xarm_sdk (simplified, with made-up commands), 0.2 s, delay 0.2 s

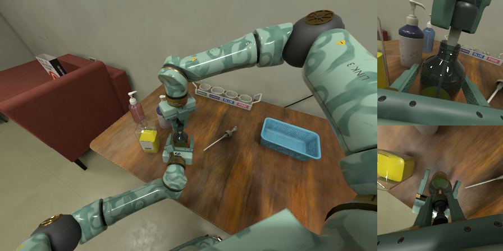R 503 -112 166, 0 0 -100, 15 -99 0, 29. L 520 -121 71, 90 -42 -13, -42 -91 -2, 84. Base. Head -20 48. Camera 168 -27 554, 63 -23 -74, -34 -94 0
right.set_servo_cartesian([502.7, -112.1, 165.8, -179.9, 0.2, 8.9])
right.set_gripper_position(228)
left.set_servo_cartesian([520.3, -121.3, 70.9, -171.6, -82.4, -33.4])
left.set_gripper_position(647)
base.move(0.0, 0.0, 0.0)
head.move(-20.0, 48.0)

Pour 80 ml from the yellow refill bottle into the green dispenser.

right.set_servo_cartesian([504.5, -111.9, 241.1, -180.0, 0.3, 8.9])
right.set_gripper_position(187)
left.set_servo_cartesian([507.4, -114.9, 72.9, -170.9, -82.4, -34.0])
left.set_gripper_position(807)
head.move(-19.9, 47.9)
